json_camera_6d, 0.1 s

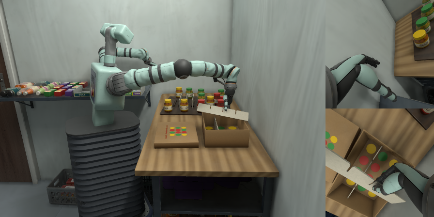R 316 10 1287, -26 74 -62, 21 67 71, 0, tips 12 30 104, 18 40 105, 4 44 105. L -60 -267 2045, 4 95 31, -82 21 -54, 81, tips 13 10 103, 18 -89 104, 3 -90 105. Base. Camera 546, -4 -95 -31
{"right": {"position": [0.316, 0.010, 1.287], "rotation": [-0.943, -0.057, 0.329, 0.207, 0.672, 0.711], "gripper": 0.000, "thumb": [0.012, 0.030, 0.104], "index": [0.018, 0.040, 0.105], "middle": [0.004, 0.044, 0.105]}, "left": {"position": [-0.060, -0.267, 2.045], "rotation": [0.577, 0.229, -0.784, -0.816, 0.213, -0.538], "gripper": 0.081, "thumb": [0.013, 0.010, 0.103], "index": [0.018, -0.089, 0.104], "middle": [0.003, -0.090, 0.105]}, "base": [0.000, 0.000, 0.000]}

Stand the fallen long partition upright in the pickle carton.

{"right": {"position": [0.316, 0.000, 1.285], "rotation": [-0.941, -0.062, 0.332, 0.214, 0.652, 0.727], "gripper": 0.000, "thumb": [0.013, 0.039, 0.102], "index": [0.017, 0.039, 0.104], "middle": [0.004, 0.043, 0.104]}, "left": {"position": [-0.060, -0.267, 2.045], "rotation": [0.577, 0.229, -0.784, -0.816, 0.212, -0.538], "gripper": 0.081, "thumb": [0.013, 0.010, 0.103], "index": [0.018, -0.089, 0.104], "middle": [0.003, -0.090, 0.105]}, "base": [0.000, 0.000, 0.000]}
